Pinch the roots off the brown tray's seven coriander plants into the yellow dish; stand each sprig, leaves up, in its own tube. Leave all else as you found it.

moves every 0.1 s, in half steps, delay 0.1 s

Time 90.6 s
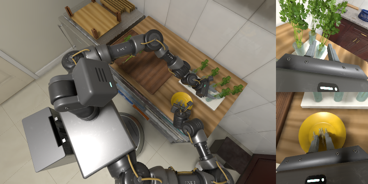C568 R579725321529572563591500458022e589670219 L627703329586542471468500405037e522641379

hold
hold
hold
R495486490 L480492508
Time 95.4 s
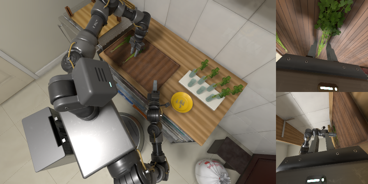C568 R533699350506500600500600500022e537723221 L496727421474593475570500429030e463626429

hold
hold
L498500499500500500497
hold
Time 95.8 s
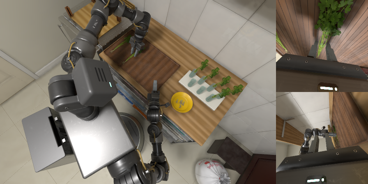C568 R533699350506500600500600500022e537723221 L496727421474593475570500429027e463626429

L500500500500500500497
hold
L501500498500500500497
hold
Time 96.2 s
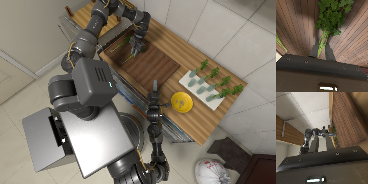C568 R533699350506500600500600500022e537723221 L496727421475593475570500429022e463626429

hold
hold
hold
L500478500500498500497
